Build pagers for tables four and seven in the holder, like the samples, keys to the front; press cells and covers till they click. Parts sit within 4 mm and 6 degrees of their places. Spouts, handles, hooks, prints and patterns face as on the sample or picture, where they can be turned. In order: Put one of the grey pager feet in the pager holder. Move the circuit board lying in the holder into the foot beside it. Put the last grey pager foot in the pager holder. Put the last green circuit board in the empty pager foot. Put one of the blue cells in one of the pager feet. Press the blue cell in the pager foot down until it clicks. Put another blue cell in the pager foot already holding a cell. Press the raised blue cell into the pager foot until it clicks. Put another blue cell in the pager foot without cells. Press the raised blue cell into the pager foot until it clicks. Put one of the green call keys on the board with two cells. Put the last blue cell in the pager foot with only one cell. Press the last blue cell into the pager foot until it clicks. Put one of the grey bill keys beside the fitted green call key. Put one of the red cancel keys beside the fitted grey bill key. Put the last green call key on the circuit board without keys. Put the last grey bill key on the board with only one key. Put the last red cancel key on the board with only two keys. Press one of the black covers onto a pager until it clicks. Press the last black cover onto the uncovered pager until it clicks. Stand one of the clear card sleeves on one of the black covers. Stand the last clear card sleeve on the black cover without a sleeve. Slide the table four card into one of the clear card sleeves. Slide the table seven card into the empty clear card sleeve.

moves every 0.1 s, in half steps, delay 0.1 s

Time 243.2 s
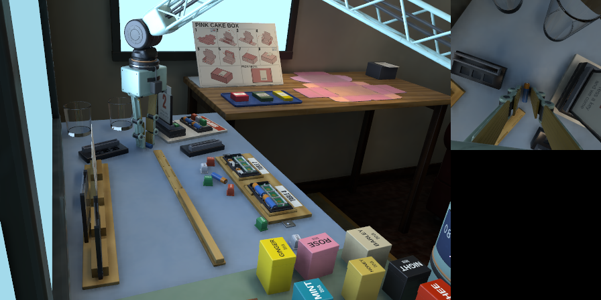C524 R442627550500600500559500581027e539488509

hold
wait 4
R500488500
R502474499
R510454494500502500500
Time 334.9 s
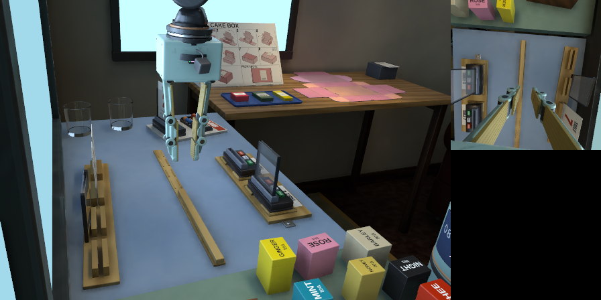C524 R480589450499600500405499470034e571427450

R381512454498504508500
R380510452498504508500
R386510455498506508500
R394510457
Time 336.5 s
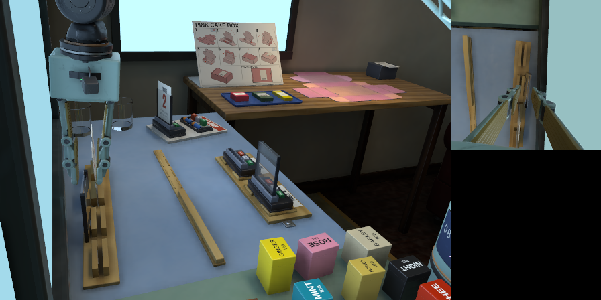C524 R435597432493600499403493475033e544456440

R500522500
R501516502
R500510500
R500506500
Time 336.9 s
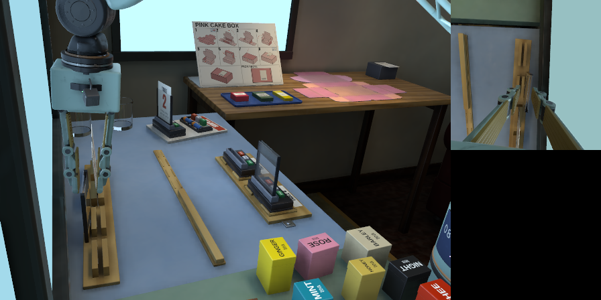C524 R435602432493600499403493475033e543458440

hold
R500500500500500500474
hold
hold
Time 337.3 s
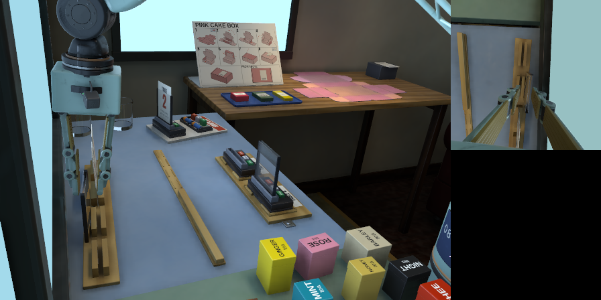C524 R435602432493600499403493475033e543459440

hold
hold
hold
R500500500500500500497
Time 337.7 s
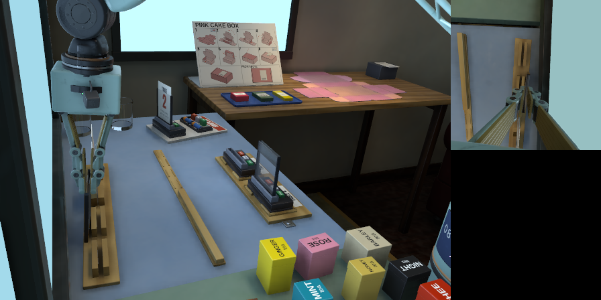C524 R435602432493600499403493475007e543459440

hold
hold
R500486500
R503470501
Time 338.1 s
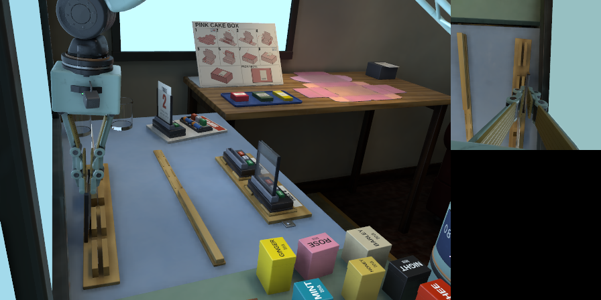C524 R435602432493600499403493475006e543459440

R506444506
R513428514
R535440535499498498500
R557464557
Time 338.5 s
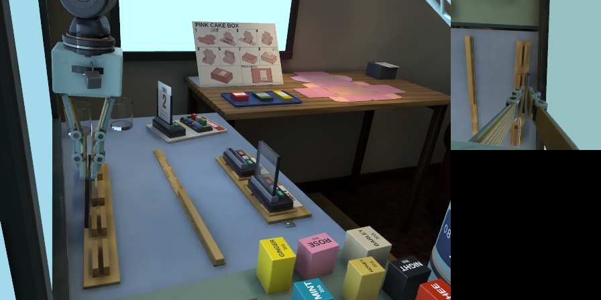C524 R436594433493600499403493475006e547452441

R572486576501496497500
R587494586
R590502591501496495500
R591502593501496495500
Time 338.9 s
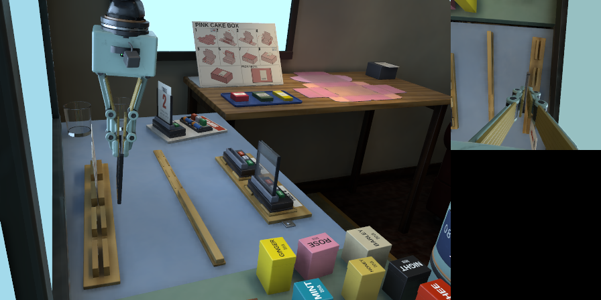C524 R452587449493600498404493473006e558440450

R590502591501496495500
R593502592501496495500
R590502591503496494500
R590504591502496492500
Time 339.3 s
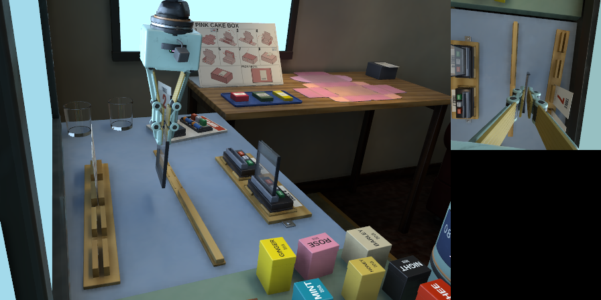C524 R472587469494600498405493470006e569430461

R588504592502496492500
R589504594503496494500
R590504591503496494500
R590502591503496494500
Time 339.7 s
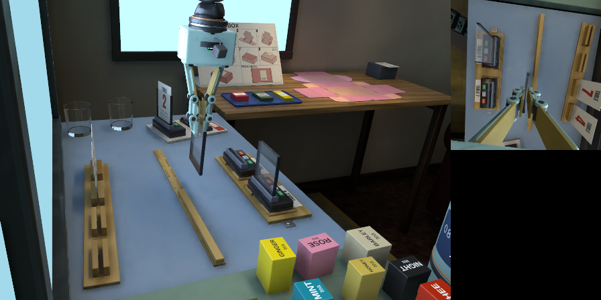C524 R492588489496600498406496466006e579423472

R586504589503496494500
R581502583
R562502563503498494500
R540502544
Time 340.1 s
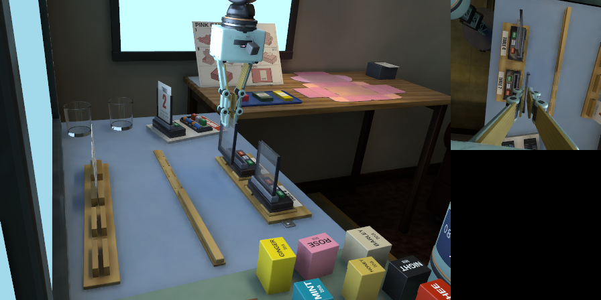C524 R511589509498600499407497464006e589418482

R519502521
R507500508
hold
R498502501502498499500
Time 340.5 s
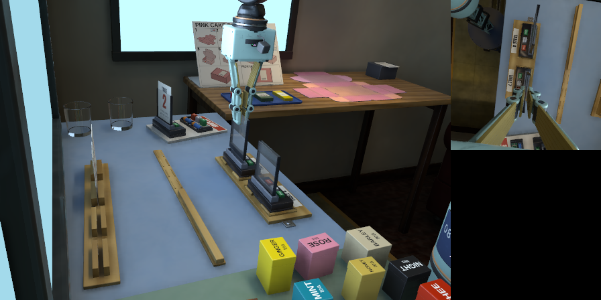C524 R517589515499600499407499463006e591418485

hold
hold
hold
R497504499
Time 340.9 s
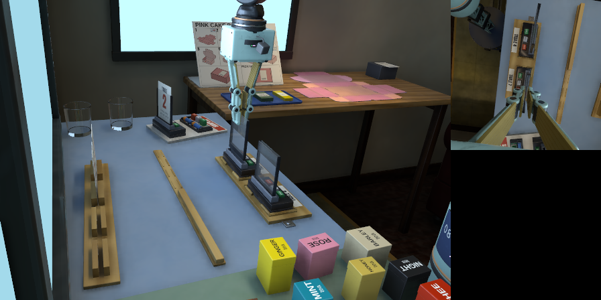C524 R516589515500600500407500463006e591418485

R497510499
R498512501
R500510500
R500510500
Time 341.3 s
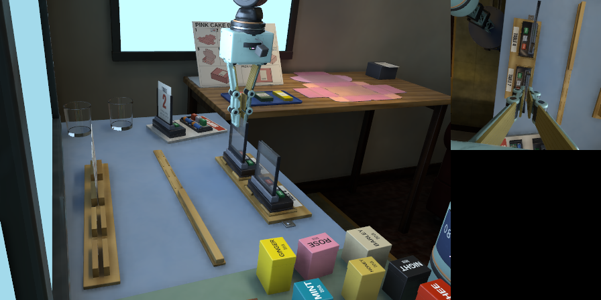C524 R516591515500600500407500463006e589419485

R500510500
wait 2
R500514500
R500518500
R500524500
R500528500
R500534500
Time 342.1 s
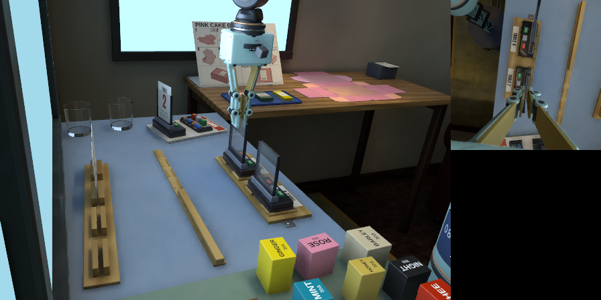C524 R516592515500600500407500463006e589419485

R500538500
R500544500
R500548500
hold
R500500500
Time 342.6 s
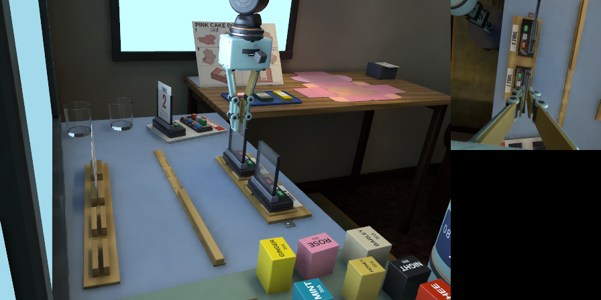C524 R516595515500600500407500463006e587420486

hold
hold
R500500500500500500500
hold
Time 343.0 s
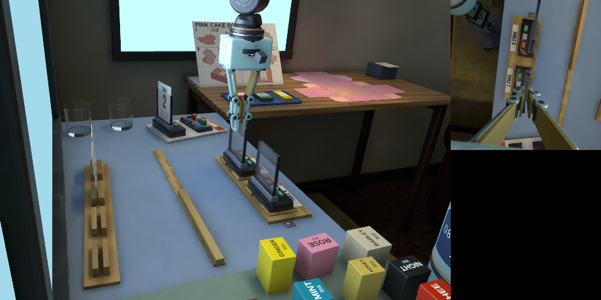C524 R516595515500600500407500463006e587421486

R500500500500500500511
hold
hold
hold
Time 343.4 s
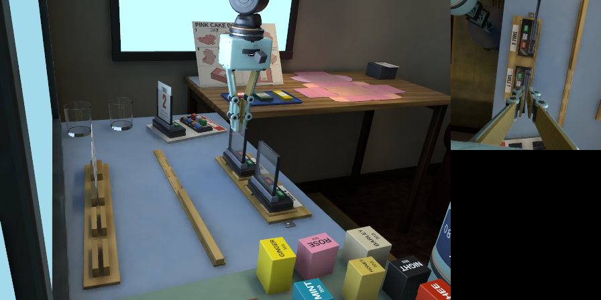C524 R516595515500600500407500463012e587421486

hold
hold
R500498500
R500490500
R500478500
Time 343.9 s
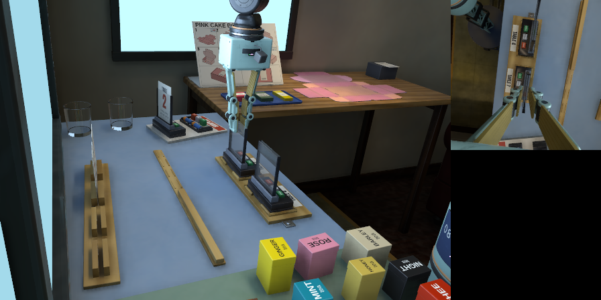C524 R516595515500600500407500463017e587421486

R500464500
R492462498
R471476494
R445492488
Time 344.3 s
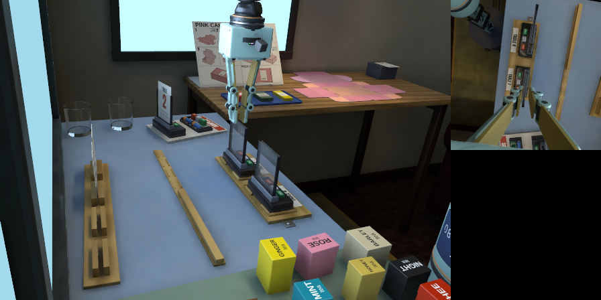C524 R514587514500600500407500463017e590418484

R411502482500502500500
R386504476500504500500
R371506473
R368506473499502503500
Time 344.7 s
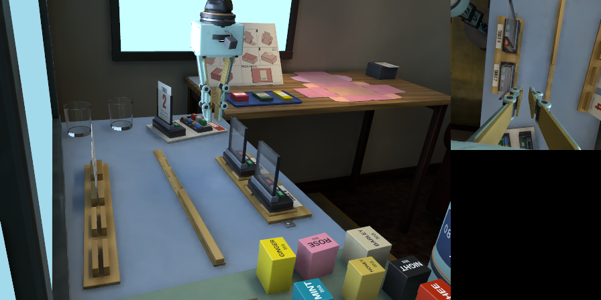C524 R494587510501600500407501464017e580424482

R368506473500502504500
R368506473500502504500
R368508473500504504500
R368508473
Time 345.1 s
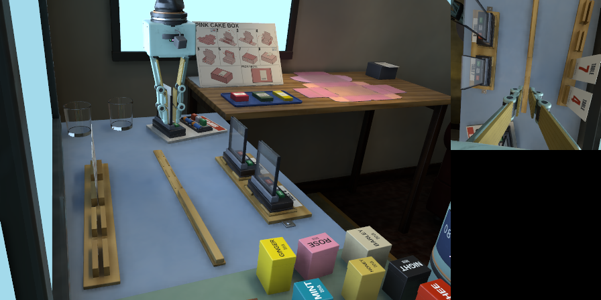C524 R465588504503600500406502466017e562439479

R368510473500502507500
R369508474500502507500
R377508476501502506500
R385508477501502506500
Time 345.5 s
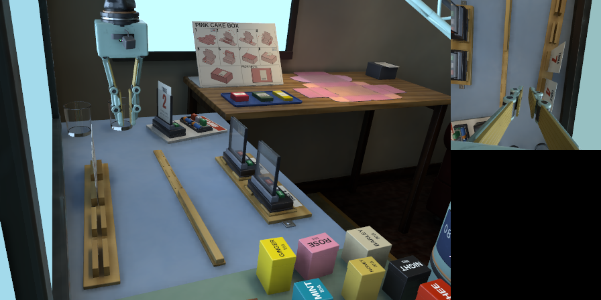C524 R437589498503600500405502468017e545459477

R406508481
R430508487500502507500
R461504493
R483502498
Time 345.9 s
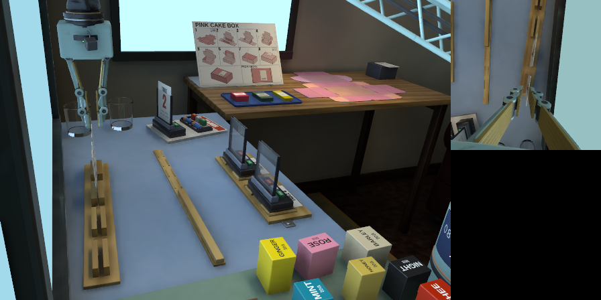C524 R419590494502600500405502469017e532481474

hold
hold
R500500500
hold
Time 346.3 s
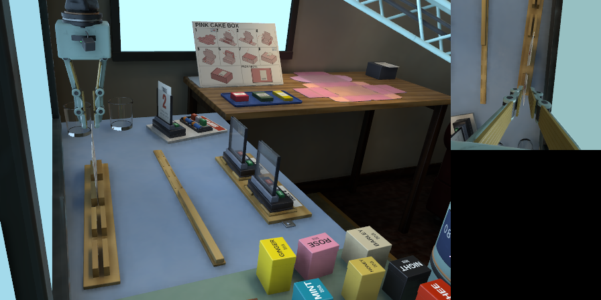C524 R418590494500600500405500469017e531481474

hold
hold
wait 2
R500510500
R500522500
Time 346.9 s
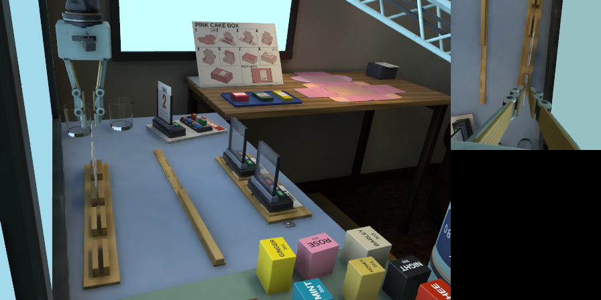C524 R418591494500600500405500469017e532481474

R500528500
R500526500
R500520500500502500500
R500516500
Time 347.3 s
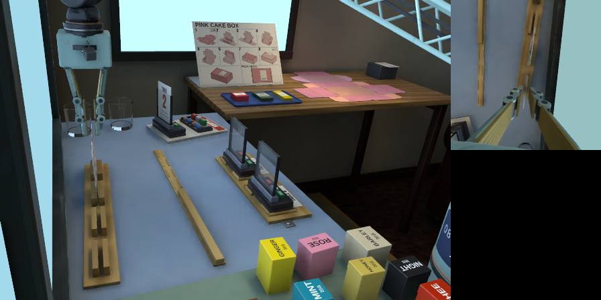C524 R418597494500600500405500469017e531483474

R500508500
hold
R500500500500500500483
hold
hold
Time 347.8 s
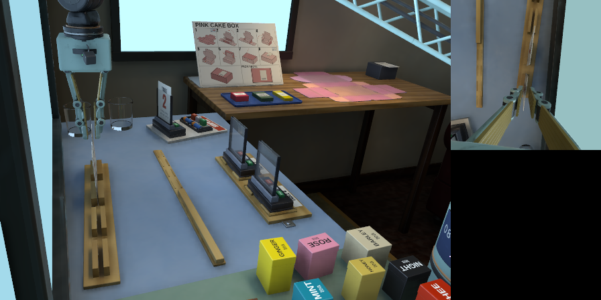C524 R418598494500600500405500470017e530484475

hold
hold
hold
hold
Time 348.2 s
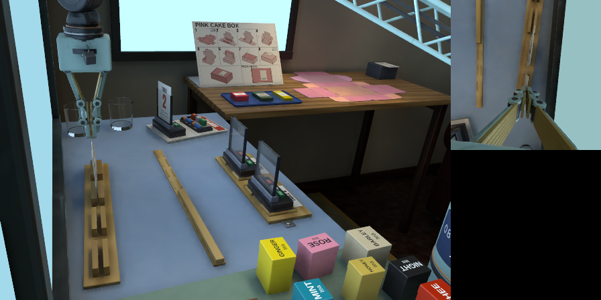C524 R418598494500600500405500470000e530484475

hold
hold
hold
R500492500
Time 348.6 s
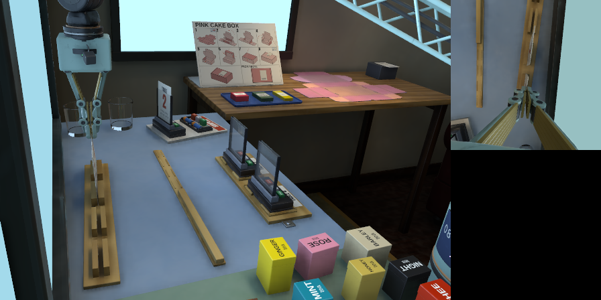C524 R418598494500600500405500470000e530484475

R500480500
R504454500
R512428497
R535404493500498500500
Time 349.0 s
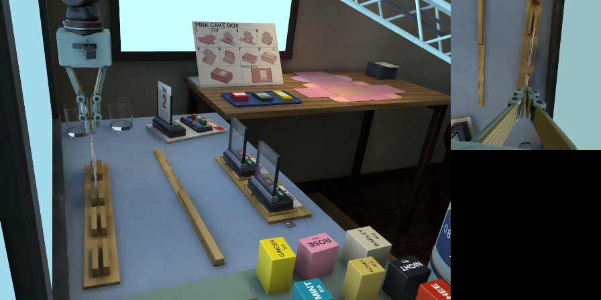C524 R418593494500600500405500470000e532481474

R558394489
R577398485
R585414483
R588428481500498496500
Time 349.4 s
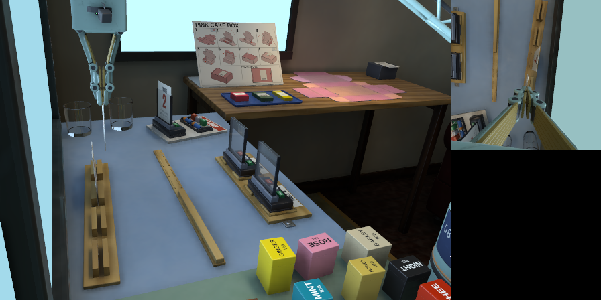C524 R430572492498600500405498469000e544459472

R599440479
R608454479499498494500
R619472477499498494500
R625486476499496494500
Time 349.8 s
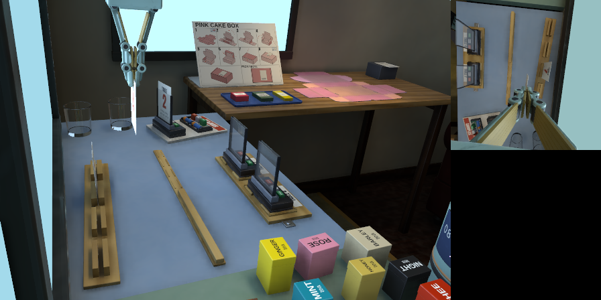C524 R451559487497600501405498468000e563436468

R629498476
R631502475499498494500
R633502474499498494500
R633504474499498494500
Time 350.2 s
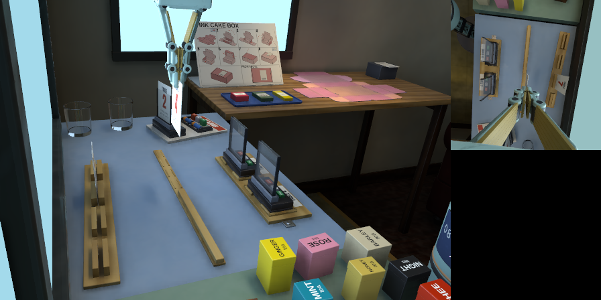C524 R479557482497600501406497466000e585418464

R631504475499498494500
R629506476
R628504477499498494500
R625504476499496494500
